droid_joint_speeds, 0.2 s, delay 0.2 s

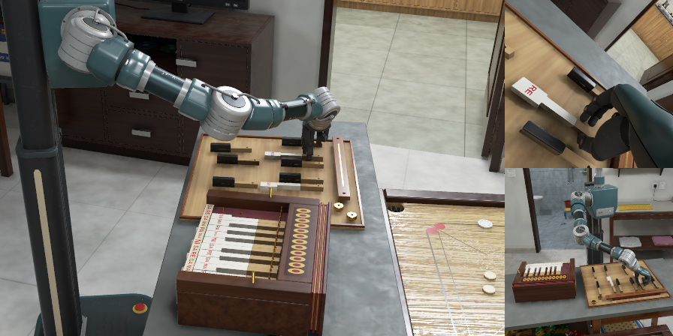R joints 64 15 -75 52 97 -58 -60, 627 37 29, 0 0 -100, 11 99 0, 17, tips 15 31 124, 23 63 126, 6 63 125, -10 41 66, -21 39 60. Torso joints 729. Base. Camera 229 -1686 960, 12 86 -49, 99 -12 2

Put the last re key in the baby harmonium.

[0.00, 0.00, 0.00, 0.00, 0.00, 0.00, 0.00, 0.84, 0.003, 0.020, 0.000, -0.003, -0.015, -0.002, -0.001, -0.012, -0.001, 0.000, 0.000, 0.000, 0.000, 0.000, 0.000, 0.000, 0.000, 0.000, 0.00]
